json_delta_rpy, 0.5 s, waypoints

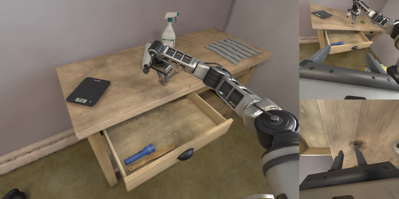R 363 -676 954, -21 -27 -94, 80 -59 -1, 36. L 328 48 1093, 7 -92 -39, -99 -11 9, 110. Camera 360 70 1505, 8 -71 -70, -99 -11 1

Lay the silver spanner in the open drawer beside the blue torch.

{"right": {"position": {"x": -9.2, "y": -63.9, "z": -7.1}, "rotation": {"roll": -5.0, "pitch": 3.0, "yaw": 2.4}}}
